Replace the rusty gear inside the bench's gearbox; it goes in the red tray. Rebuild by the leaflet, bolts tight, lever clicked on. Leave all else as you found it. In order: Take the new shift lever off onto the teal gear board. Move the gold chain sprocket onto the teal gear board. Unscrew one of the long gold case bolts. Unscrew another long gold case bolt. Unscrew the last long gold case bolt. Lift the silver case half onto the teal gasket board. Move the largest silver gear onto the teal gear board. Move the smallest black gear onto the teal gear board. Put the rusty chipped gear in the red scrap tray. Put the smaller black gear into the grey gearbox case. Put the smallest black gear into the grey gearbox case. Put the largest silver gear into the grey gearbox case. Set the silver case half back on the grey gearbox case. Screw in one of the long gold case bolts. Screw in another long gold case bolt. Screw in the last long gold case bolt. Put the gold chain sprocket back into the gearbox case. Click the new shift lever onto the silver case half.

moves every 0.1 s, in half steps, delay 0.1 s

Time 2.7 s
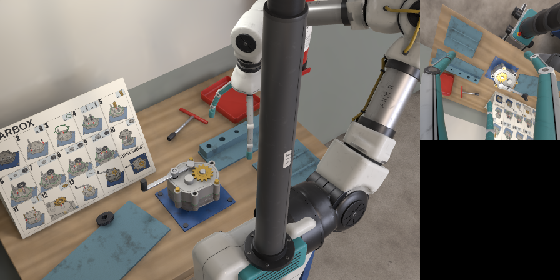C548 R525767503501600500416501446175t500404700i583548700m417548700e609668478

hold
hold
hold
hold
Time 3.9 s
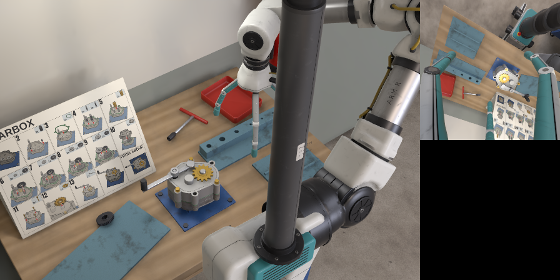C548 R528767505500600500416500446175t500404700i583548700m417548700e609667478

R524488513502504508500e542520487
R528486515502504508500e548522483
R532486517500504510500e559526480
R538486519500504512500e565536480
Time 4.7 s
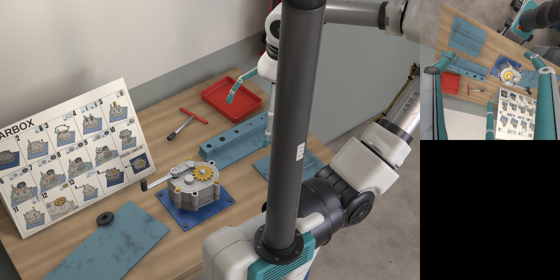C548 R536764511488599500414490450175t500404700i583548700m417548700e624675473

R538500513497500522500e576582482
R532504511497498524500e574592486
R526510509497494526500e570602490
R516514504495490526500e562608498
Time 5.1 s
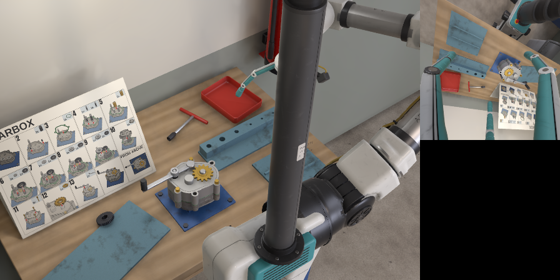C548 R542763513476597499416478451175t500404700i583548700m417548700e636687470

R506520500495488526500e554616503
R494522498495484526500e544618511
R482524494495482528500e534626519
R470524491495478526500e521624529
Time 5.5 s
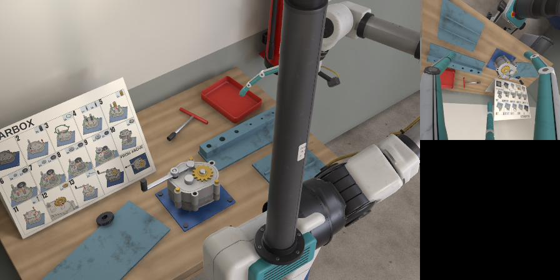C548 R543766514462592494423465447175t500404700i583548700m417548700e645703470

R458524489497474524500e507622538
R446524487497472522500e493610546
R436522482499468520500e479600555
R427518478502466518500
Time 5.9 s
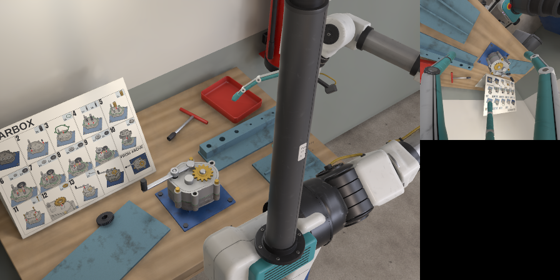C548 R537770512451586487436454439175t500404700i583548700m417548700e647723475

R421514474504464516500e456578565
R415510472504460512500e446564571
R411504468508458510500e436548572
R409500464510456506500e426532576
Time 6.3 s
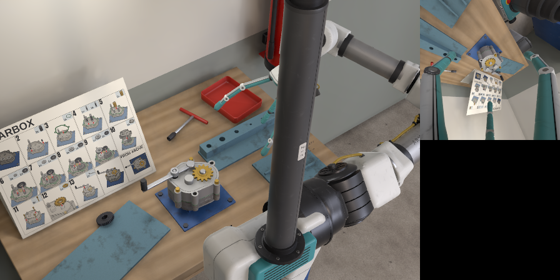C548 R526773509446581478453449428175t500404700i583548700m417548700e641737486

R407496462514454502500e418518578
R411496460516454500500e416502574
R417492460518456496500e412488570
R425492460520458495500e410476564
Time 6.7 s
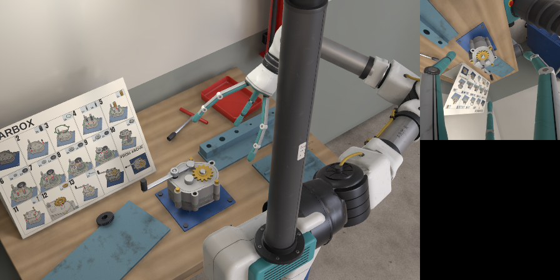C548 R512773503451582470473453416175t500404700i583548700m417548700e627742499

R433490462520460491500e412466558
R441490466522462487500e415456552
R451490473522466485500e419450544
R461490479525470481500e425442536
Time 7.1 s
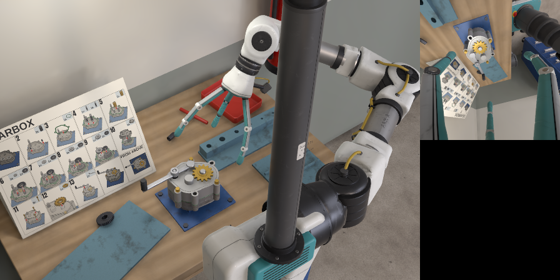C548 R502772497461587469492463408175t500404700i583548700m417548700e613737509

R468490485525476479500e429434528
R476488491525480479500e437430520
R482488498525484479500e444430515
R490486502525486479500e450432507
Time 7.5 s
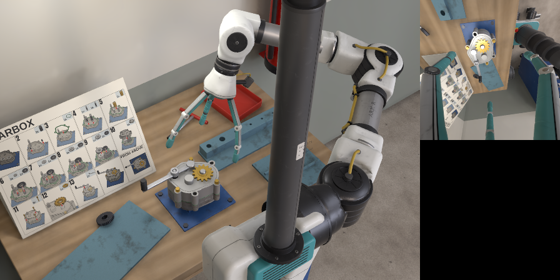C548 R497772495475594475502475403175t500404700i583548700m417548700e600727514

R494486504525490479500e454432503
R498484508523492479500e458440501
R498484510521494481500e464442497
R500484510518496482500e470448495
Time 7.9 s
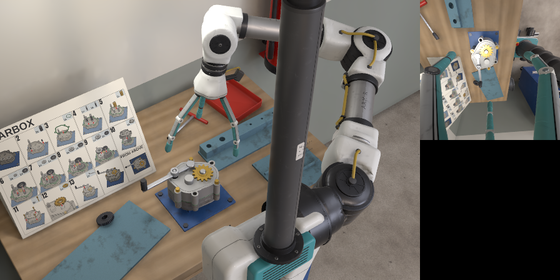C548 R496770497488598486507487401175t500404700i583548700m417548700e592716515

R502486508518498484500e476452493
R504486508516498486500e482462494
R502488506512498490500e486470494
R502490504508498492500
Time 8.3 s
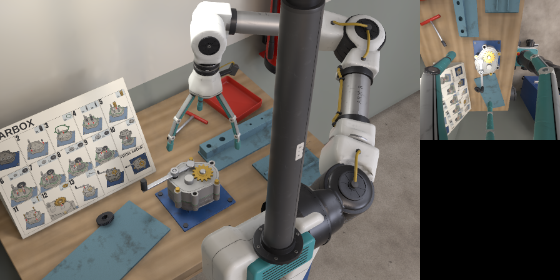C548 R497768500497600496508496400175t500404700i583548700m417548700e586708515

R500492502506500496500
hold
R500496498
hold
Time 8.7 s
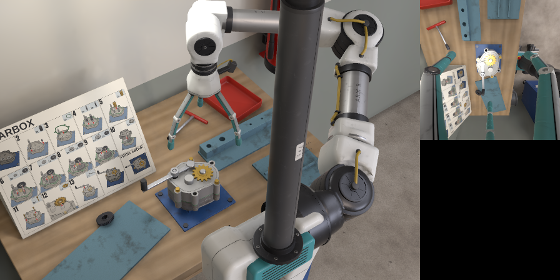C548 R498767501500600500508500400175t500404700i583548700m417548700e585705514

hold
hold
hold
R498496494
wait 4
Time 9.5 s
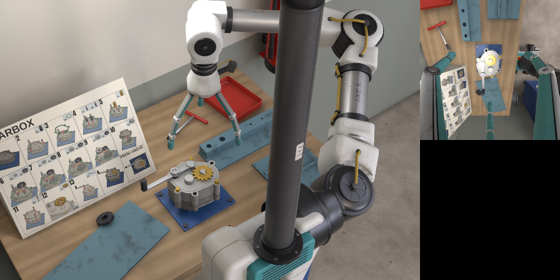C548 R498767501500600500508500400175t500404700i583548700m417548700e585705514

R488514494t500504500i496498500m504498500
R472532491t500510500i491495500m509495500
R448564489500500498500t500512500i490494500m510494500
R426590488t500511500i491494500m509494500
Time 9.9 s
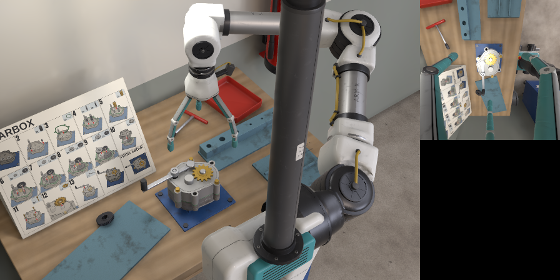C548 R496770500500600500508500400163t500411700i576544700m424544700e583705514

R414608486t500511500i490495500m510495500
R412612484t500511500i490495500m510495500
R428598484t500511500i490495500m510495500e432536512
R450576487t500511500i491494500m509494500
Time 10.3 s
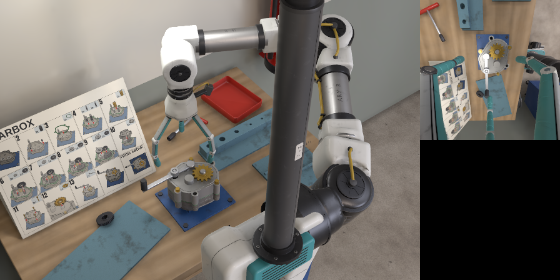C548 R483786498501600500508500400134t500426700i564537700m436537700e570711517

R472546491t500511500i491494500m509494500
Rt500511500i490494500m510494500
Rt500511500i490494500m510494500
R498500498t500511500i490494500m510494500
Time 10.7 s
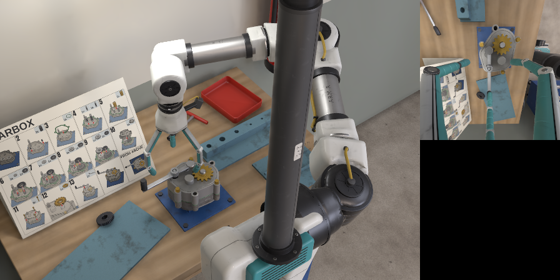C548 R478794497501600500508500400106t500441700i552530700m448530700e564714518

Rt500512500i490494500m510494500
Rt500512500i490494500m510494500
Rt500512500i490494500m510494500
Rt500512500i489494500m511494500
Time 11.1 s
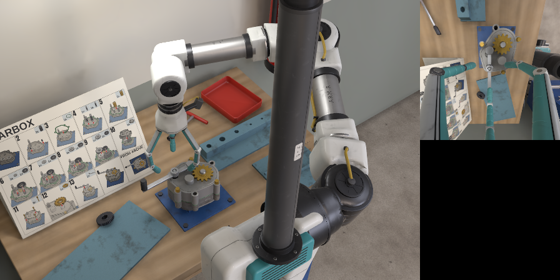C548 R478794498500600500508500400076t500456700i539522700m461522700e564714518

Rt500512500i489494500m511494500
Rt500513500i489494500m511494500
Rt500512500i489494500m511494500
Rt500504499i495497499m505497499
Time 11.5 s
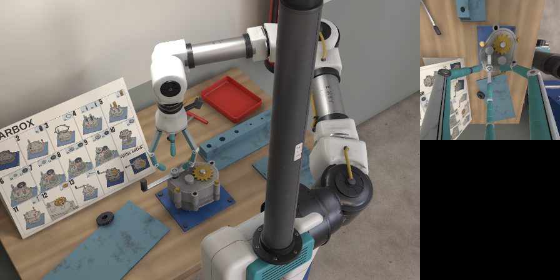C548 R478794498500600500508500400045t500473700i526515700m474515700e564714518

Rt500508498i489494497m511494497
R498508498t500501500i499499500m501499500
R500524500500498500500t500508499i492495498m508495498
R500538500t500498501i503501501m497501501
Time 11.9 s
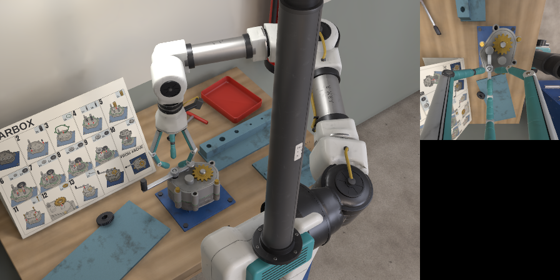C548 R478795498500600500508500400028t500479699i518510699m482510699e564714518

R500544500i502501501m498501501
R500540498
R500534496
R500524496
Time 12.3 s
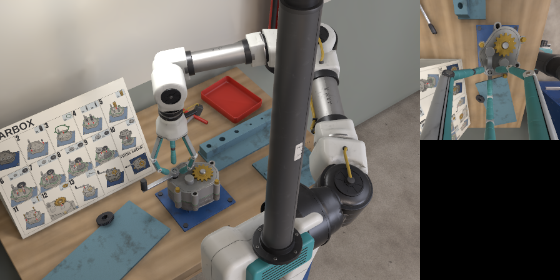C548 R478801498500600500509500400031t500478699i519511699m481511699e563717519

R500514496
hold
hold
Ri499500500m501500500
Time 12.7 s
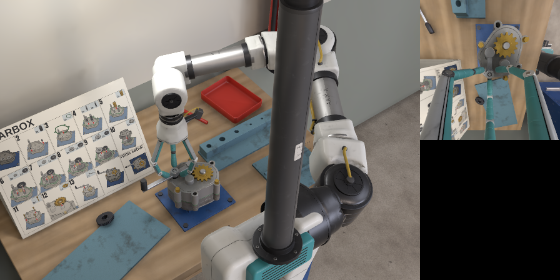C548 R478804498500600500509500400031t500478699i519511700m481511699e563719519

Rt500510497i487493496m513493496
Rt500523492i471484488m529484488
Rt500535485i458476477m542476477
Rt500529488i465480481m536479481
Rt500520493i474485488m526484488
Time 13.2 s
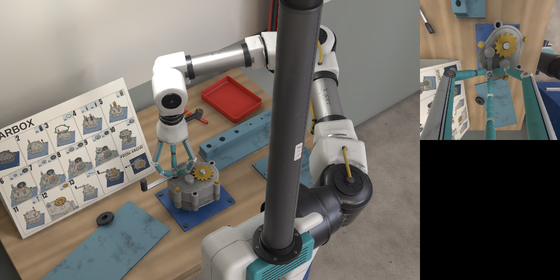C548 R478804498500600500509500400015t500486697i512507697m489508697e563719519

Rt500527489i466480481m534478481
R498498498t500532486i460477477m540475476
Rt500533486i459477476
R498500498t500533485m541474475
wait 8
R498486496
R498474496
R498472496
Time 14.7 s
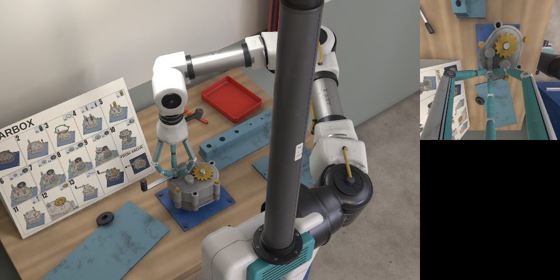C548 R478804498500600499509499400015t500486697i511507697m489508697e563719519

Rt500532486i458477475m540472474
R500486496
hold
hold
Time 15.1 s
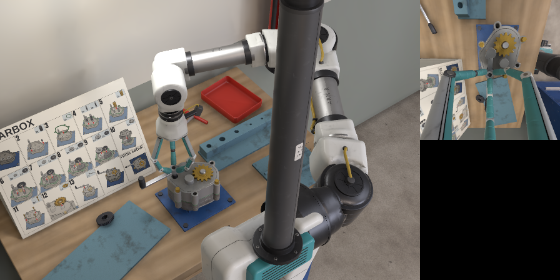C548 R478801498500600500509500400015t500486696i510508697m487507698e563718519

Ri461475476m544474473
R500494498t500529488i467475480m542478476
R500480496t500525491i477476486m541485480
R496462492t500522492i484477489m540490482
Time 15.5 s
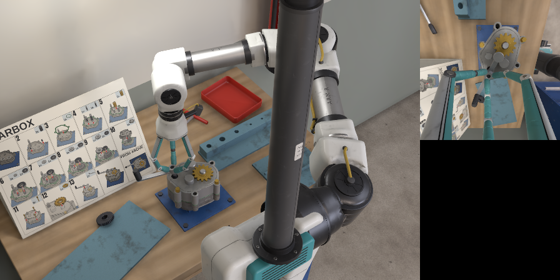C548 R478801498500600500509500400016t500486696i503510695m482502699e563718519

R487450470502494500500t500519494i487478491m537491484
R472446439502486500500t499518494i487479491m535491485
R452456403500476500500t499517495i483481491m530488486e434470488
R439472374500468500500i476487489m522484488
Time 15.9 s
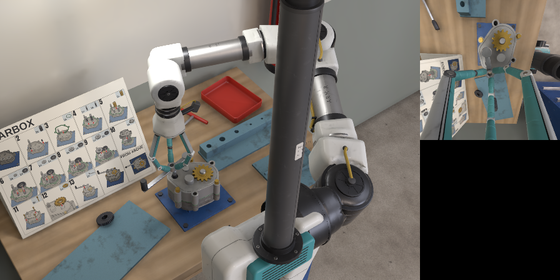C548 R476794493500600500513500401016t500485697i516503698m493510697e561715518

R434490360500464500500t499516495i471494489m513481491
R436506360500466500500i469497489m510480492
R447528385498472500500m510480492
R462548417498480500500
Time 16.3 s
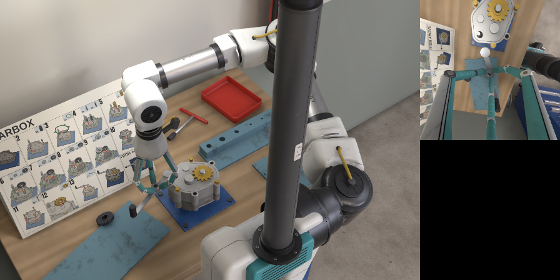C548 R466793473501600501531501405016t500485698i513506698m489508698e545711515

R479564451498488502500t500515495i482488492m524485488
R491574476i490486494m530490487
R498578490i493485495m531493488
R500580496i491485495m531492487
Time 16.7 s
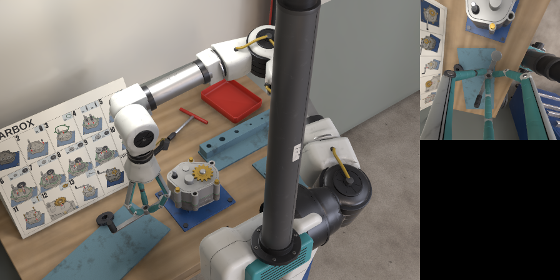C548 R462803465500600500537500407016t500485698i507508696m484505698e535715513

R500580498t499515495i486486493m527488488e492542504
R500582498t499515495i479489491m520485489e490540502
R500580496i475492490m515482491
R500580496i474493490
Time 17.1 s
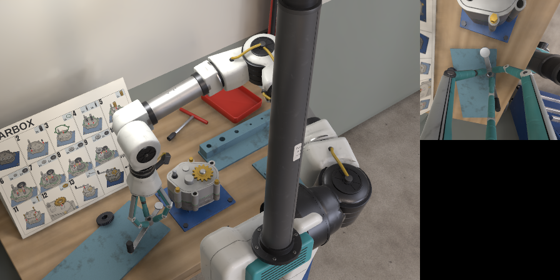C548 R462816465500600500537500407016t500485698i515504698m492509697e534722514

R500572498
R500562498i479491491m520484489
R500548498i483488492m524486488
R500536496t500511496i489490495m520490491
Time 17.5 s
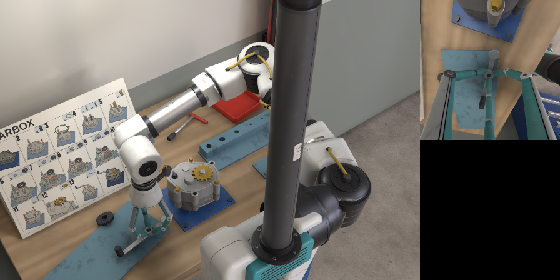C548 R462827465500600500537500407016t500485698i508508697m485505698e532728514

Rt500504499i496497499m507497498
R500510496t500499500i500501500m499500500
Ri500501500m498501501
Rt500499499i501501499m498501500
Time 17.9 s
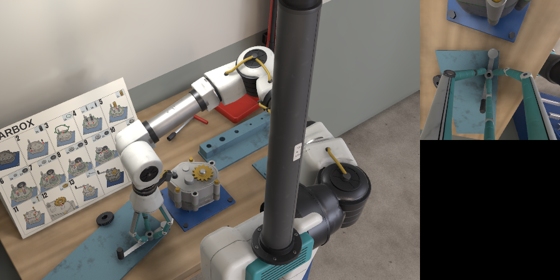C548 R462831465500600500537500407019t500483698i510509698m484506698e531731514

Rt500499500
Rt500499500
Ri501501500
hold
Rm499501500
Rt500499501i505501502m499502501
Rt500498501i506501502m499503501
Rt500497501i506501502m499503501
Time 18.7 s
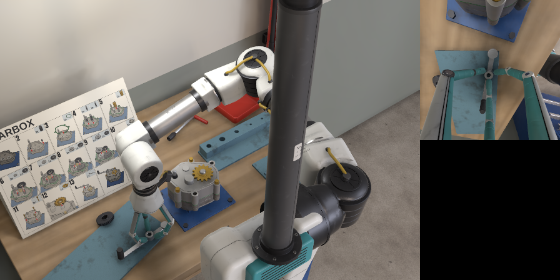C548 R462831465500600500537500407025t500480698i514510698m481508699e531731514

Rt500498501i504501501
hold
R498496498
R498480498
R500456500t500497500i502501500m497502500
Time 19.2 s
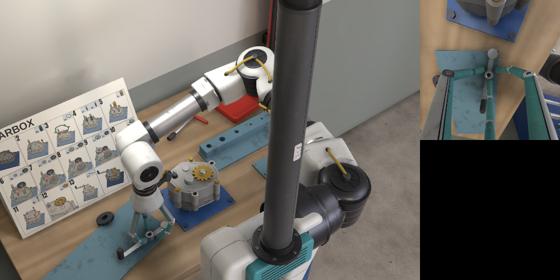C548 R462831465500600500537500407031t500478700i519511699m481510699e531731514

R508424504502498500500t500492500i507504500m493505500
R518398514500494500500t500487500i512507500m488507500
R533378529500488498500t500488500i511506500m490506500
R549370545500484498500
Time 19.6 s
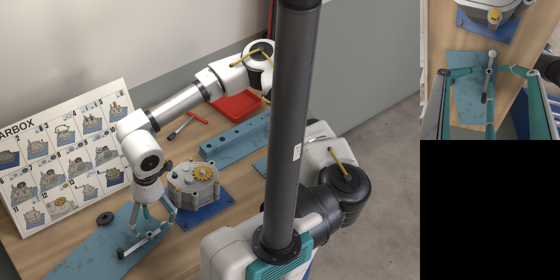C548 R464820466500600500539500408052t500467700i528516699m472516700e534726515

R568376564500478498500e610436517
R584392580500472500500m499501500
R600420595500468500500
R607448603500464500500
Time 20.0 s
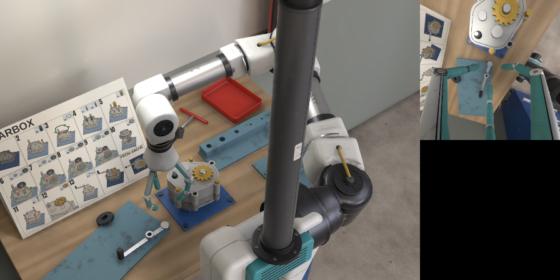C548 R474801477499600500549500413061t500463700i532519699m468518699e549716517

R611474607500464498500
R607494603500464498500
R586518582502470498500
R563538558502478498500
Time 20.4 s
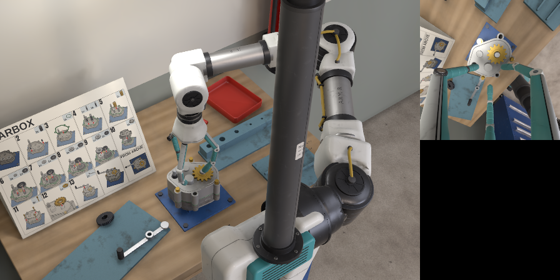C548 R491797494499600499565500424061t500463700i532519699m468519699e574717519

R535548533
R516548514
R506540504e508512500
R500532498t500503500i498499500m502499500e502508500
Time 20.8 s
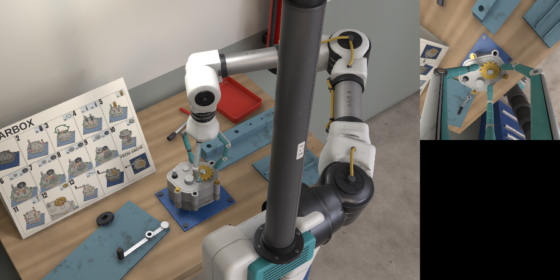C548 R497804500500600500571500429061t500463700i532519699m468519699e583721518

Rt500505500i496498500m504497500e500504500
Rt500505500
Rt500505500i496497500m504497500
R500500498t500501500i496497500m504498500
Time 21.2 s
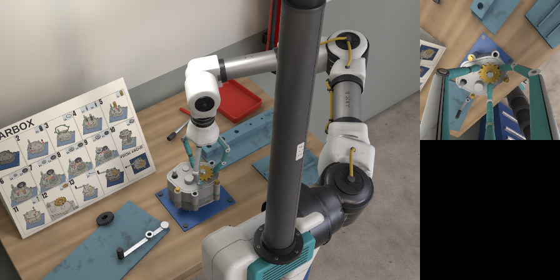C548 R497808500500600500571500429053t500467700i529517699m471516699e583722518

Rt500499500m504498500
Rt500503499
Rt500506499i496498499m505498499
R498498498t500507499
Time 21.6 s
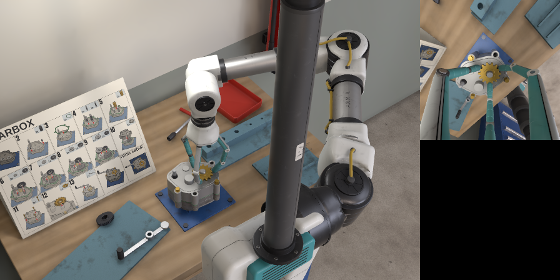C548 R497808500500600500571500429048t500468699i527515700m474515699e583722518

R500490498i495497499m504498499
R500480496t500505499m503497499
R500478496
hold
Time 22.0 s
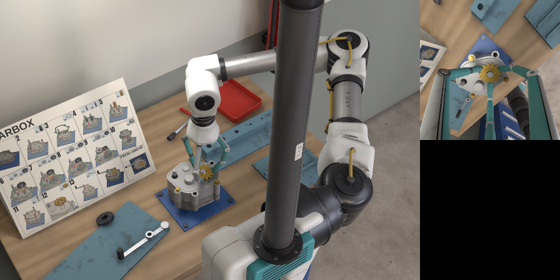C548 R498807500500600500571500429046t500471699i526516699m475515699e583722518

R498490496m504497499
R498494498
hold
hold
R500478498i493493498m506496499
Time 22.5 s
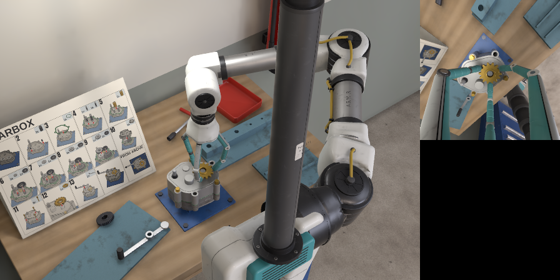C548 R497805500500600500571500429049t500469699i527517700m474516699e583721518

R496462496t500507499m507495498
R474448485m508495498
R449448473
R411462454
